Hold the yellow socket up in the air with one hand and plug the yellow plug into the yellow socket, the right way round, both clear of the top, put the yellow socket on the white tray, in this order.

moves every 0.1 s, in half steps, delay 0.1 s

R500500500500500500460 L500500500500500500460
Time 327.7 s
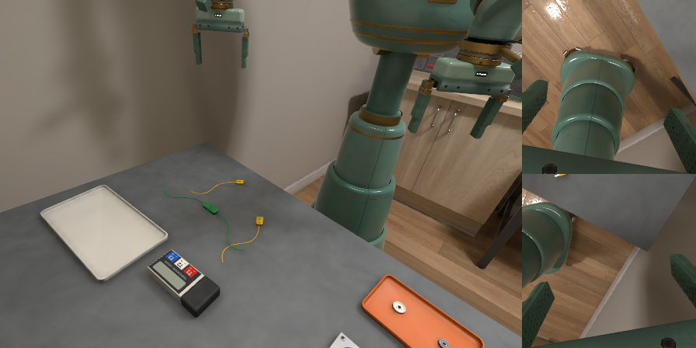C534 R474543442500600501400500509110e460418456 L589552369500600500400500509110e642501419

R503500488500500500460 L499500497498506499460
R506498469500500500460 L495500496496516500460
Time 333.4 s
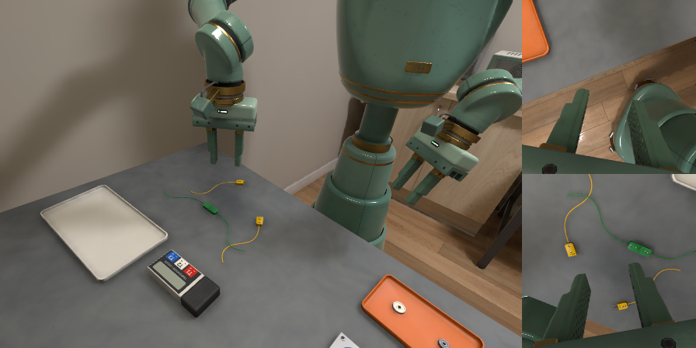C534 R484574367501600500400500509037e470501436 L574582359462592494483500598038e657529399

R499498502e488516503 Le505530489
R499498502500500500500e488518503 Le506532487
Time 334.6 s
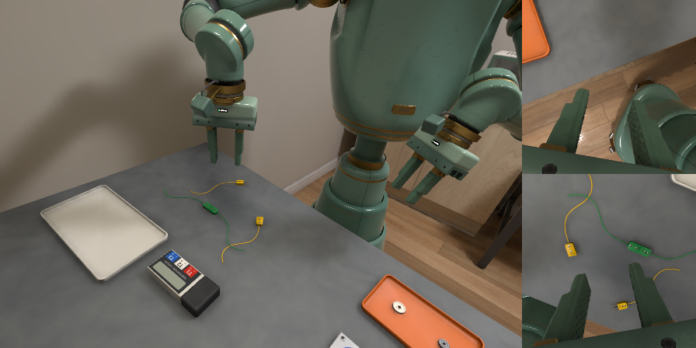C534 R484573367500600500400500509037e463513437 L574582359462592493483500598038e659549390

R499500502e492522498 Le499530475
Re492522498 L500500500e499530475
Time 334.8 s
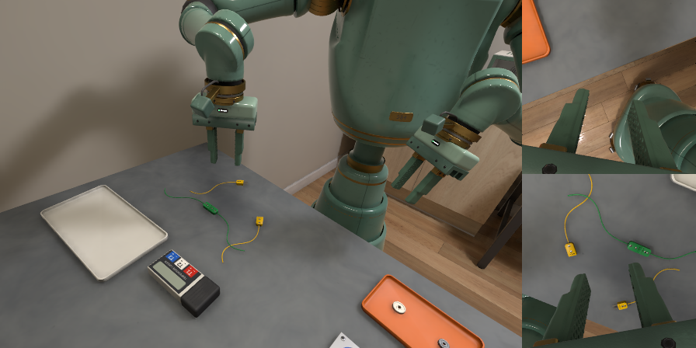C534 R484574367500600500400500509037e463515436 L574582359462592493483500598038e659553388

Re493524497 Le499528475
R502500501e495522497 L500500500e498524477
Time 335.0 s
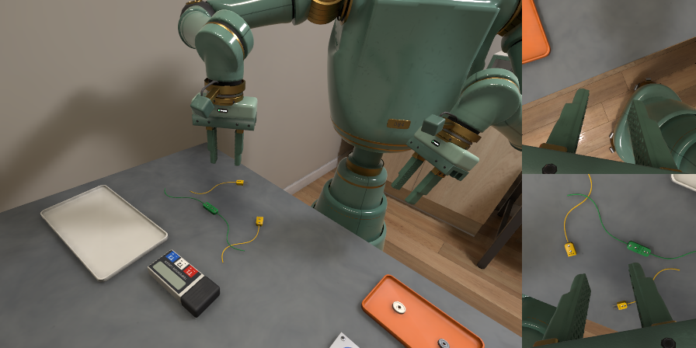C534 R484574368500600500400500509037e462517436 L574582359462592493483500598038e659556385

Re495518497 Le499520479
Re496514498 Le499514484
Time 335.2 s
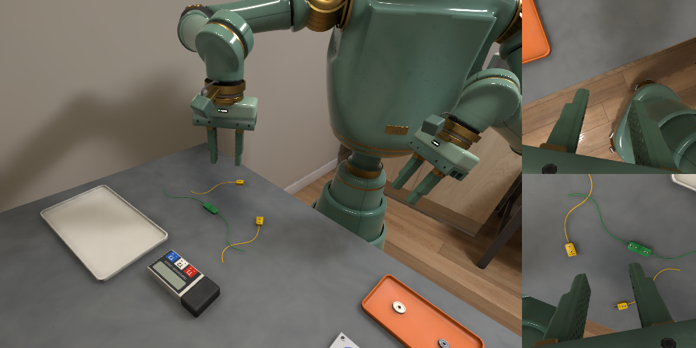C534 R484574367500600500400500509037e461520436 L574582358462592493483500598038e659559383

Re496512498 Le500512487
R499502502 L500502500
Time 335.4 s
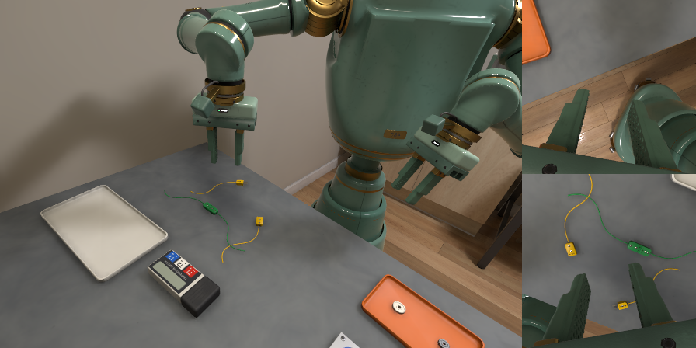C534 R484574367500600500400500509037e461521436 L574582358462592493483500598038e659560381

Re498508499 Le501508494
hold
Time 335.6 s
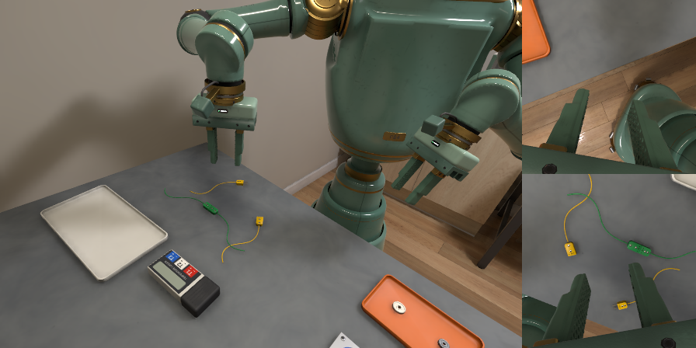C534 R484574368500600500400500509037e460522436 L574582358462592494483500598038e659561380

R502502501
hold
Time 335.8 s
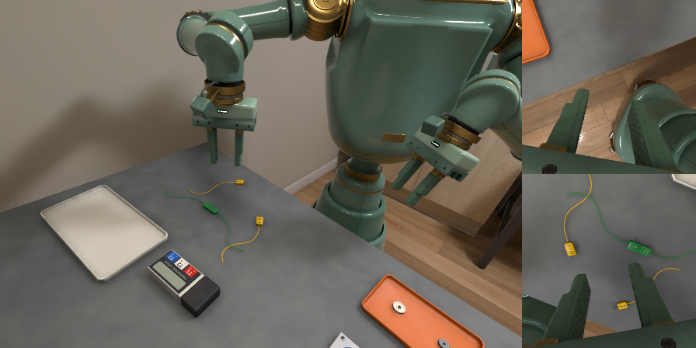C534 R484574368500600500400500509037e460523436 L574582358462592494483500598038e659562379

hold
hold
R522516504
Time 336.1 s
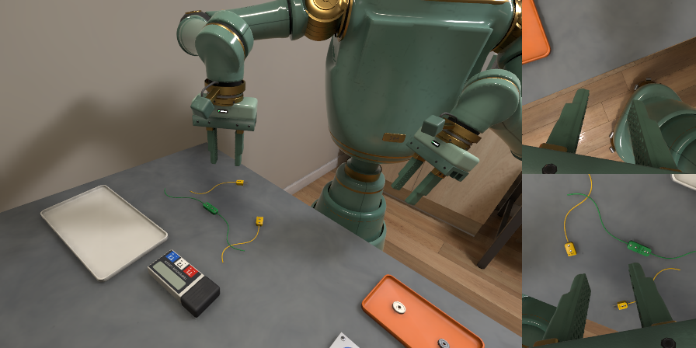C534 R484574368500600500400500509037e460523436 L574582358462592494483500598038e659561379

R545536508
R561554511
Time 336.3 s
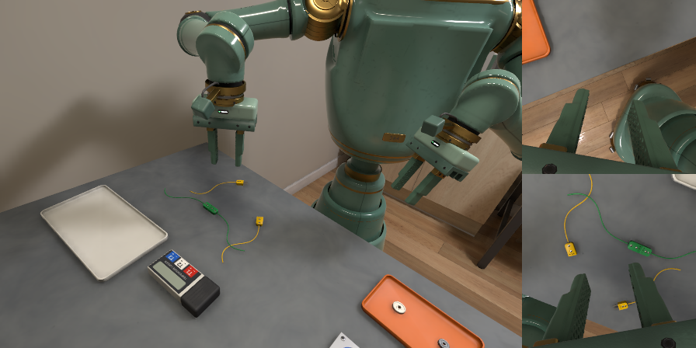C534 R486575368500600500400500509037e460523436 L574582358462592494483500598038e659561379

R563566512
R558572512
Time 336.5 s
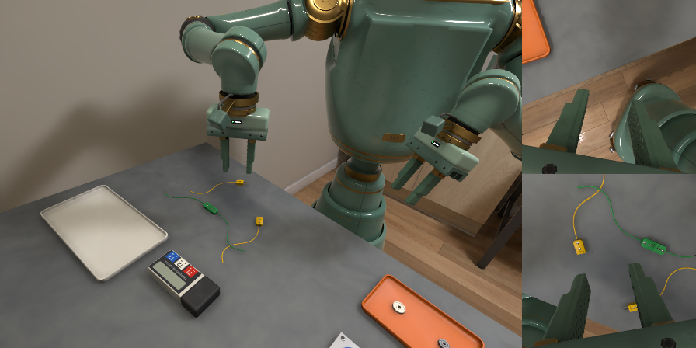C534 R492580369500600501400500509037e461526434 L574582358462592494483500598038e659561379

R548570511
R536560508
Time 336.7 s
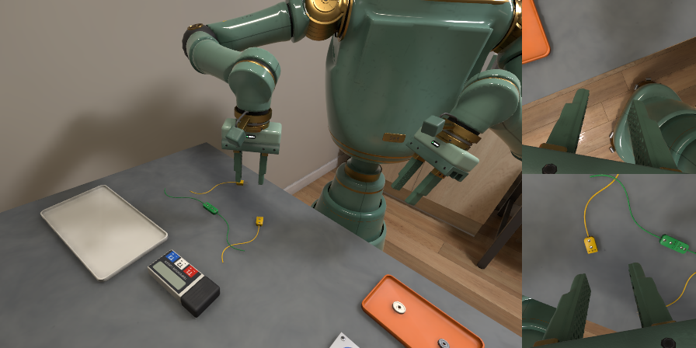C534 R498588370500600501400500509037e463531433 L574582358462592494483500598038e659561379

R524548505
R513526501497500501500
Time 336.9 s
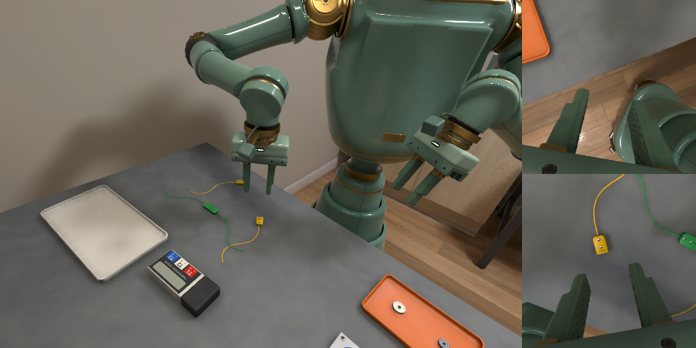C534 R502595371500600501400500509037e464535432 L574582358462592494483500598038e659561379

hold
hold
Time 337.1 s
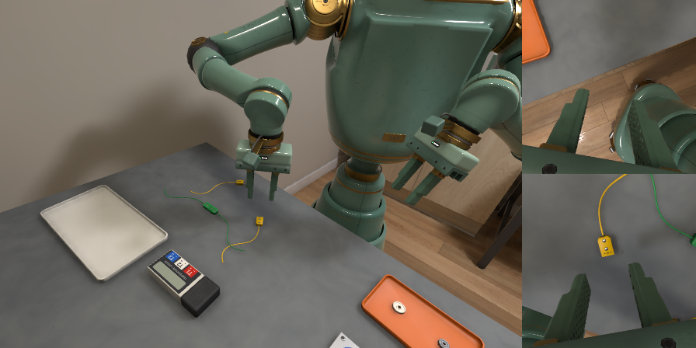C534 R504598371500600500400500509037e465537432 L574582358462592494483500598038e659561379

hold
R499516497500498500500
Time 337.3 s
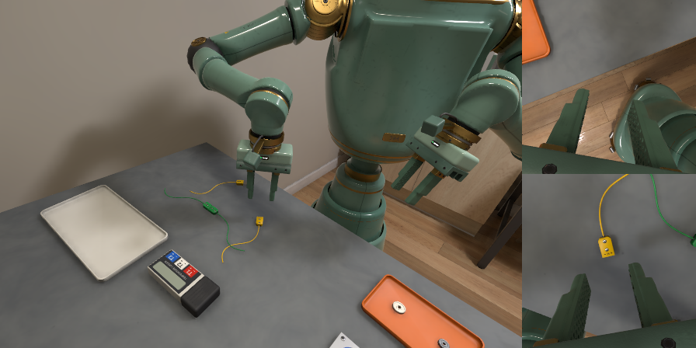C534 R504598371500600499400500509037e465537432 L574582358462592494483500598038e659561379

R499534493
R502546492
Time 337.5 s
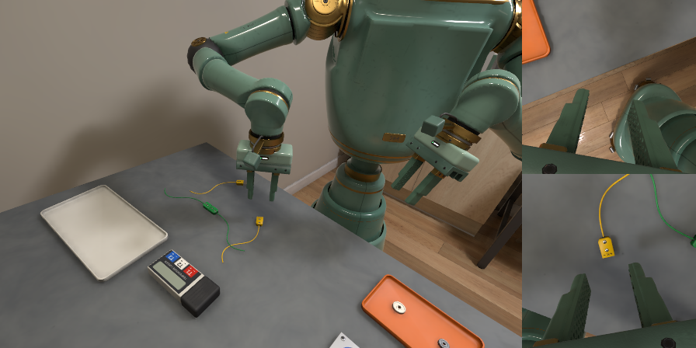C534 R504599371500600499400500509037e465537432 L574582358462592494483500598038e659561379

R502546492500498500500
R501540494
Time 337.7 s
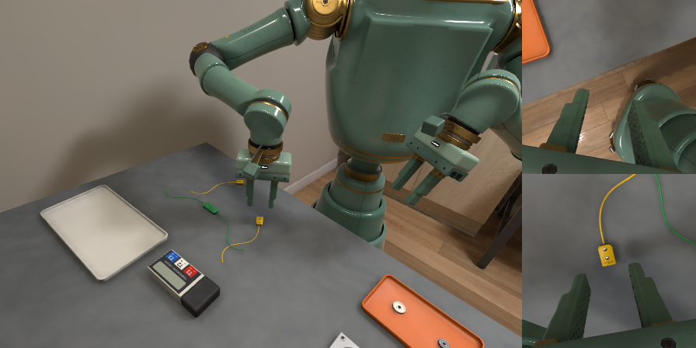C534 R504604370500600500400500508037e466540432 L574582358462592494483500598038e659561379

R500536496
R499532497
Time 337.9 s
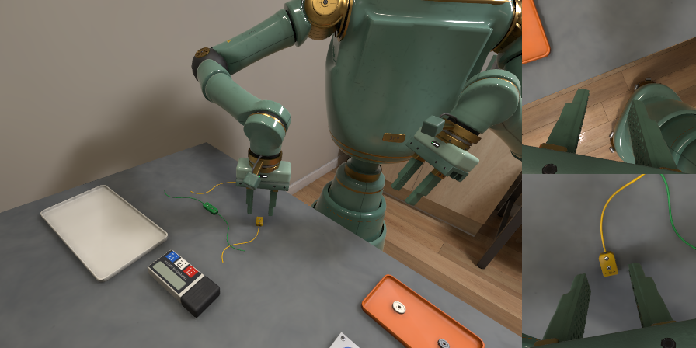C534 R504609369500600500400500507037e468543431 L574582358462592494483500598038e659561379

R501526498
R502518501
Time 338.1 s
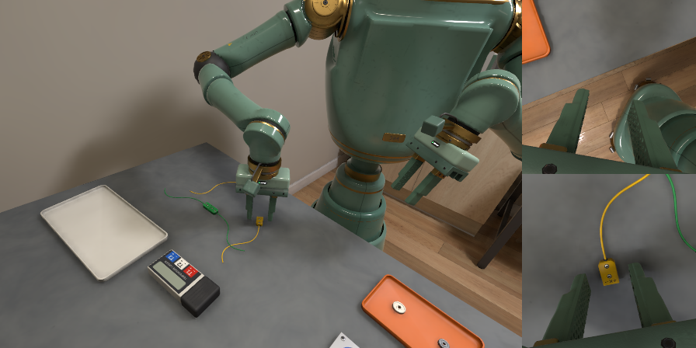C534 R503612369500600500400500507037e469544431 L574582358462592494483500598038e659561379

R500514500
R500508500
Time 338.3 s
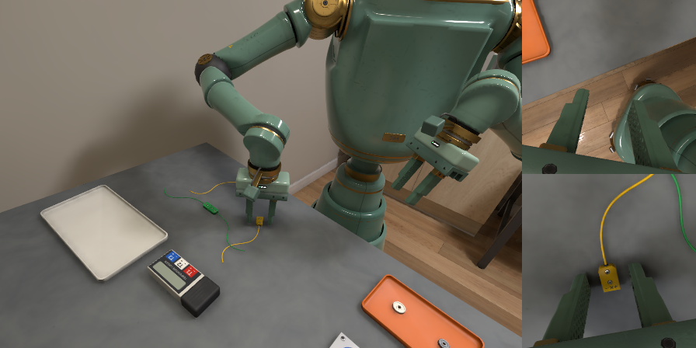C534 R504614369500600500400500507037e469545431 L574582358462592494483500598038e659561379

hold
hold
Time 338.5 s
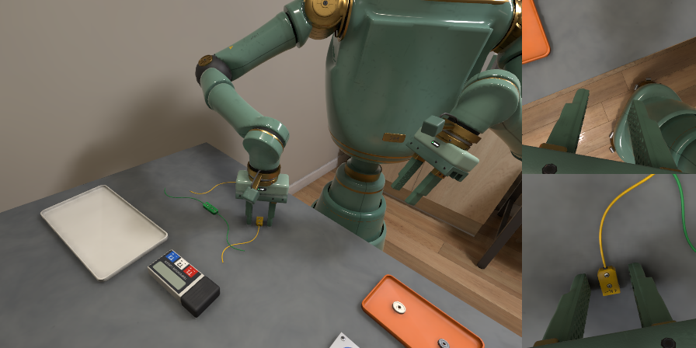C534 R504616369500600500400500507037e470546431 L574582358462592494483500598038e659561379

R500498500
R500498500500500500463
hold
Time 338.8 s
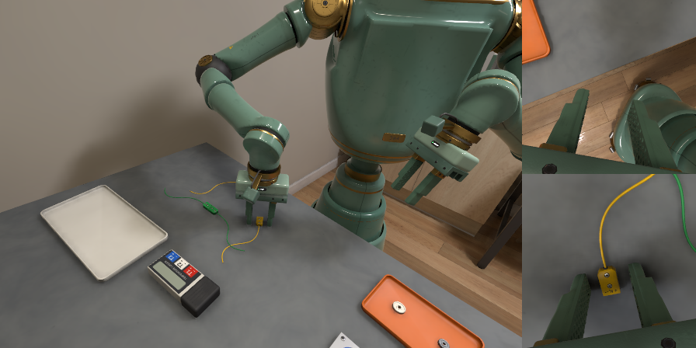C534 R504616369500600500400500507037e470546431 L574582358462592494483500598038e659561379

hold
hold
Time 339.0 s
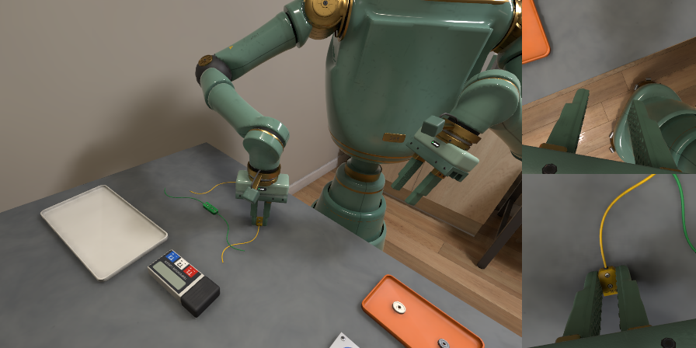C534 R504615369500600500400500507015e470546431 L574582358462592494483500598038e659561379

R500496500
R504486500500498500500
R506476501500494500500
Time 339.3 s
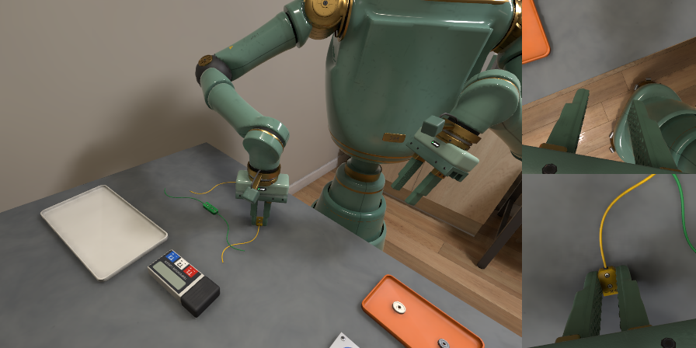C534 R504615369500600500400500507015e470546431 L574582358462592494483500598038e659561379

R507476499500488500500
R508482497500482500500
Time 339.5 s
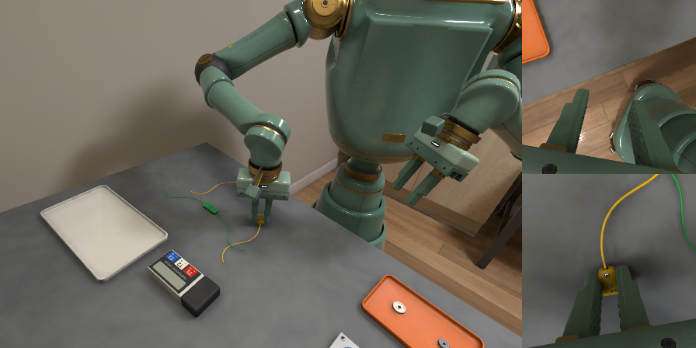C534 R504613369500600500400500505015e469545431 L574582358462592494483500598038e659561379

R512484497500476500500
R517484497500474500500
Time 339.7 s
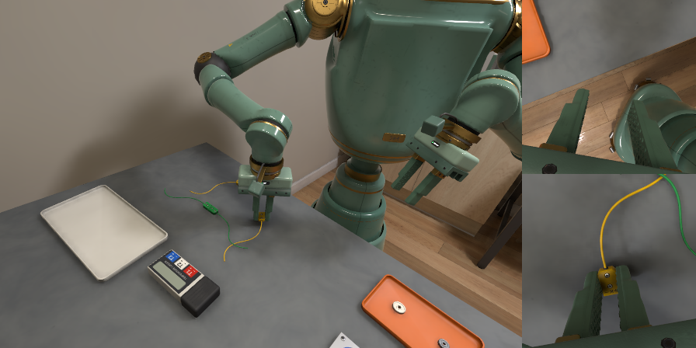C534 R505611368500600500400500499015e469544430 L574582358462592494483500598038e659561379

R521484497502470501500
R525484494502466501500
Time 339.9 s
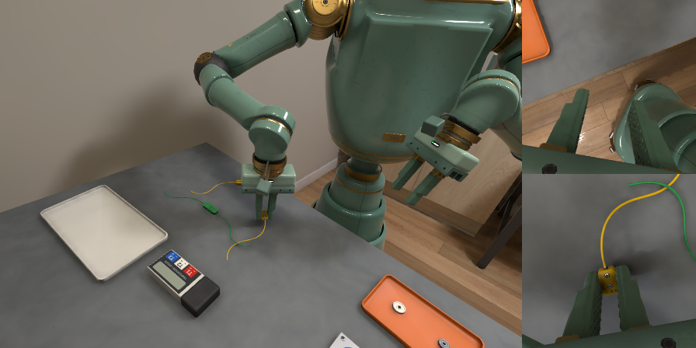C534 R507609368500600500401500490015e469544429 L574582358462592494483500598038e659561379

R528486493500462500500
R532488493500462500500
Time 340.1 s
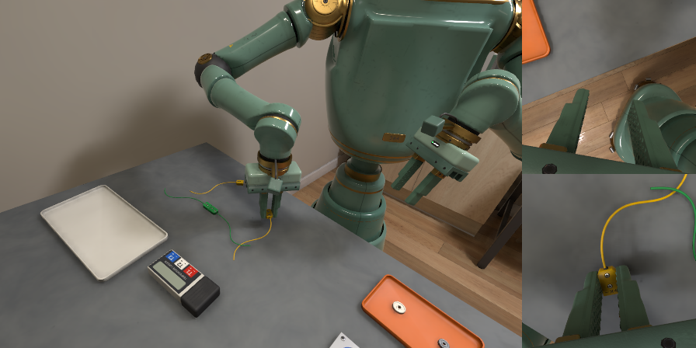C534 R509608367500600500403500477015e470545428 L574582358462592494483500598038e659561379

R537490493500462500500
R537492493500462500500
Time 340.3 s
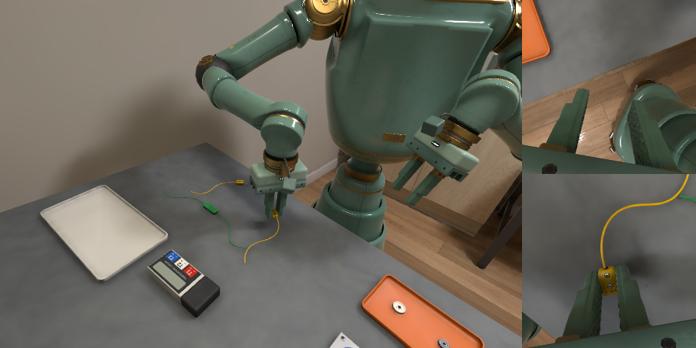C534 R512606367500600500407500464015e471546426 L574582358462592494483500598038e659561379

R537496491500462500500
R539498492500462500500e521522479
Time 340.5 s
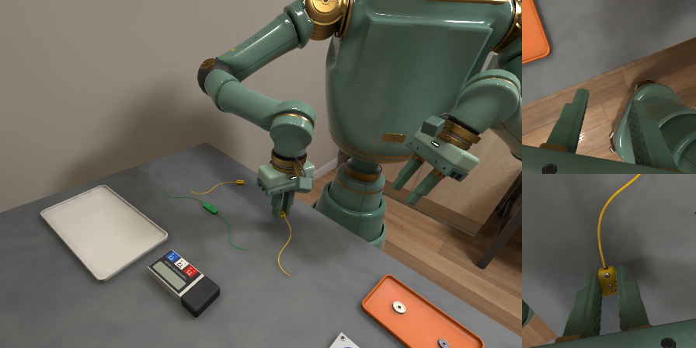C534 R516606366500600500413500451015e473547423 L574582358462592494483500598038e659561379

R537500491500462500500
R537502491500462500500
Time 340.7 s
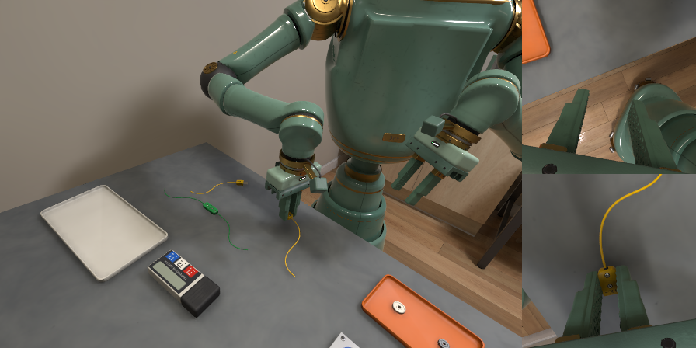C534 R520606365500600500420500440015e475549421 L574582358462592494483500598038e659562379

R537506491500462500500
R535510492499462502500
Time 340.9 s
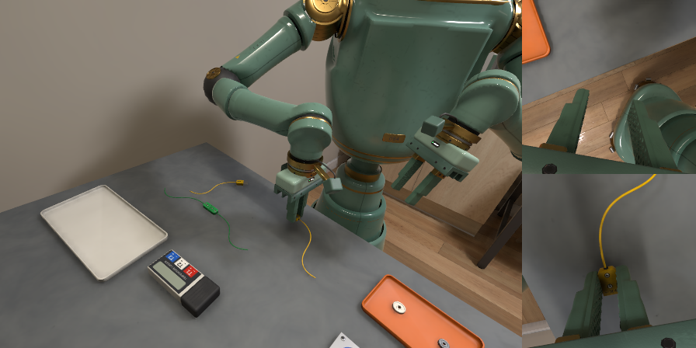C534 R524606364500600500429500429015e477551419 L574582358462592494483500598038e659562379

R532512493499462502500
R530512492500464500500
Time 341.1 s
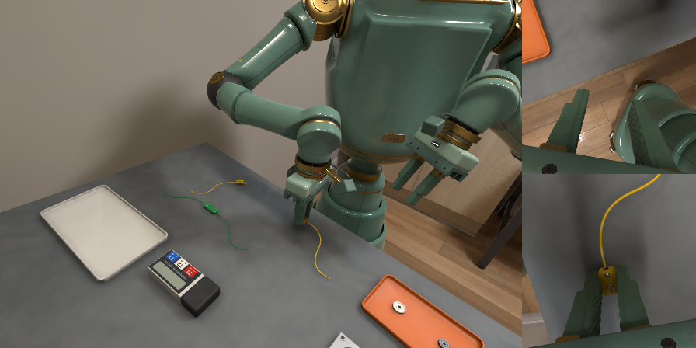C534 R528607363500600500440500420015e479553417 L574582358462592494483500598038e659562379

R525512494500466500500
R520512496498470499500
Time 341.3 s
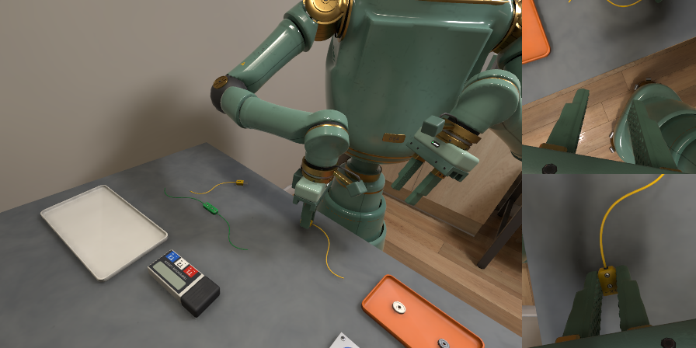C534 R531608362500600500452500413015e482554415 L574582358462592494483500598038e659562379

R516512499498474499500
R512514499500478500500
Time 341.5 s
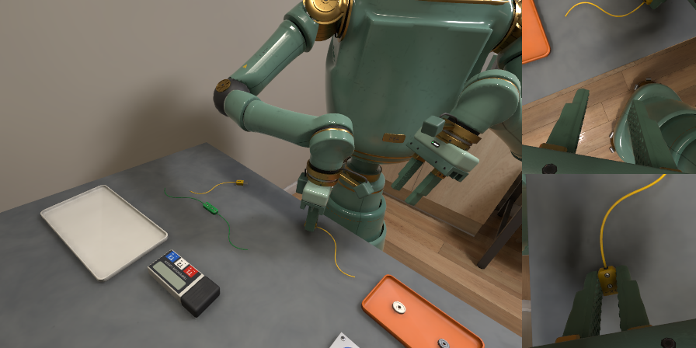C534 R533610361500600500462500408015e483556414 L574582358462592494483500598038e659562379

R510516498500484500500
R510518498500490500500
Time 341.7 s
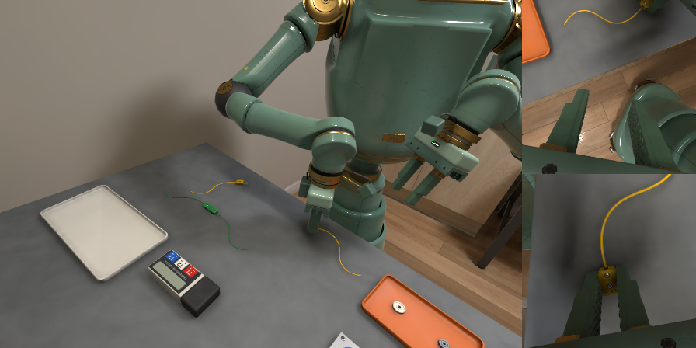C534 R534611361500600500470500405015e484557414 L574582358462592494483500598038e659562379

R507518499
R504516500
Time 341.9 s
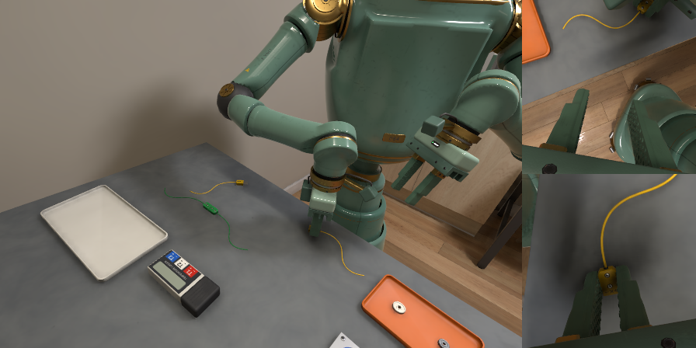C534 R535613361500600500474500404015e485558414 L574582358462592494483500598038e659562379

R502510501
hold
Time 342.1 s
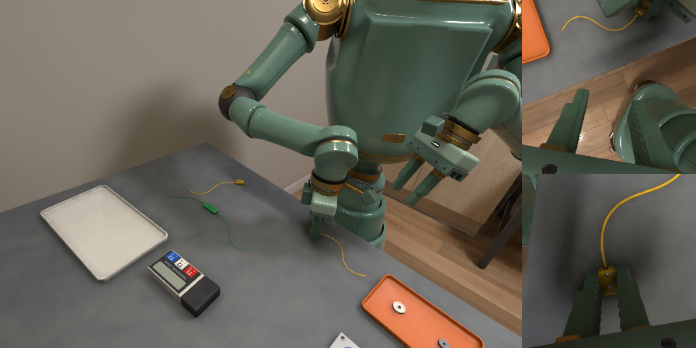C534 R536615361500600500474500403015e486558414 L574582358462592494483500598038e659562379

hold
R500500500500500500523 L475506501498508504500
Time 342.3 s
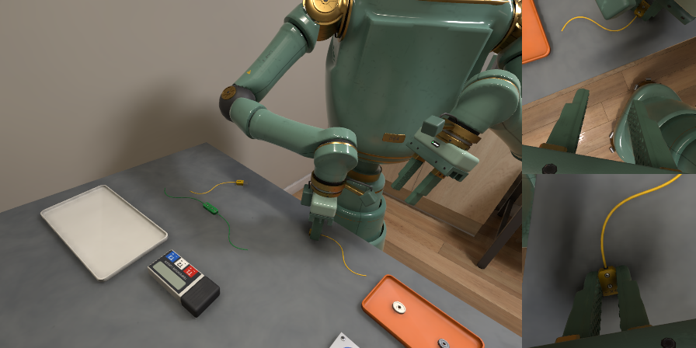C534 R536615361500600500474500403015e486559414 L574582358462592494483500598038e659562379

R500496500 L448514502499516506500
R499480502 L426526503499522506500
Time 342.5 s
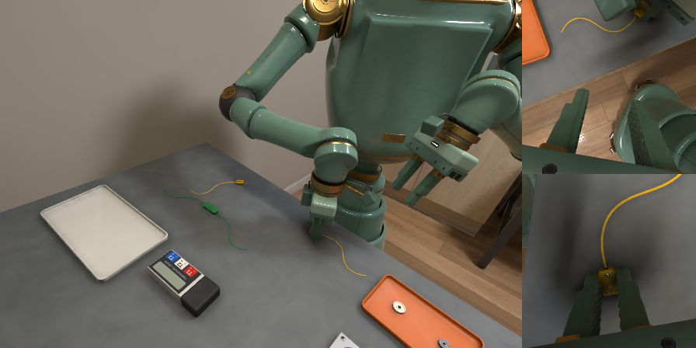C534 R536615361500600500474500403027e486559414 L573583358461592494485500599038e657562380

R498462504501498498500e490488498 L420532502498526508500
R493442510499496493500e476478509 L419542504499530511500
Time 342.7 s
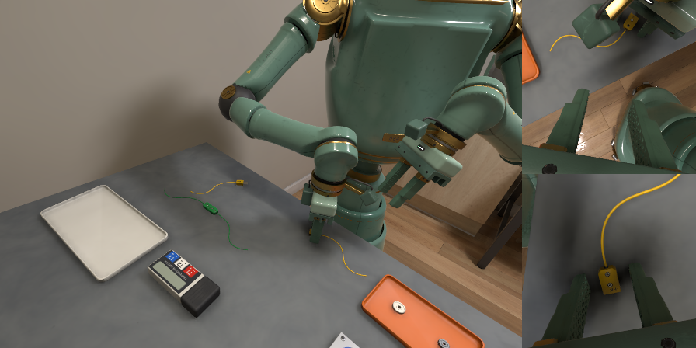C534 R536614361500600500474500403038e486558414 L565585358459591497492500600038e651563380

R483430518496492485500 L423548504499532511500
R461432537495488478500 L432550503499530511500
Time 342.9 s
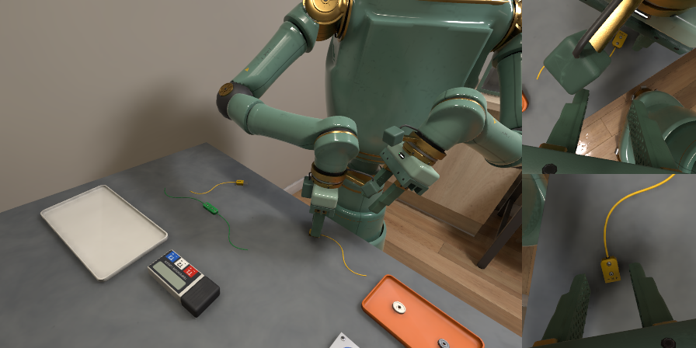C534 R535608362502600499475500403038e484556414 L557589358456590502503499600038e645563382

R440446553496488476500 L445548505500526509500
R427462565496488476500 L461544504500520509500
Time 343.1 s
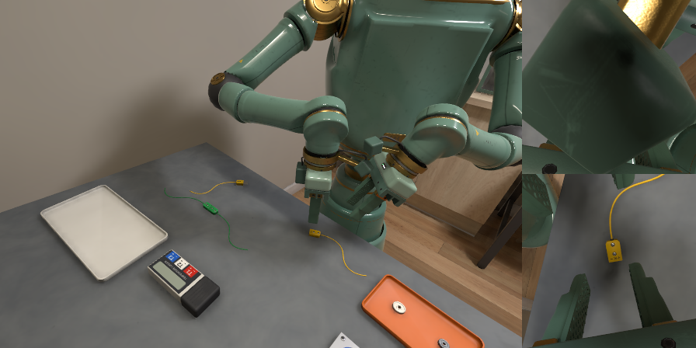C534 R532601365510599498479500402038e477551419 L549595359454588507515499599038e639563384

R423476570497490479500 L472534502499516506500
R419484573498490481500 L486520502
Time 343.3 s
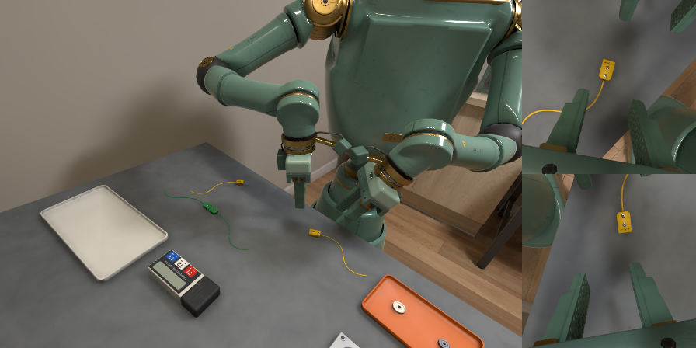C534 R524597371518598496483500401038e469544430 L545600359452587512522499597038e635563385

R419490573499492484500
R419496573501492485500
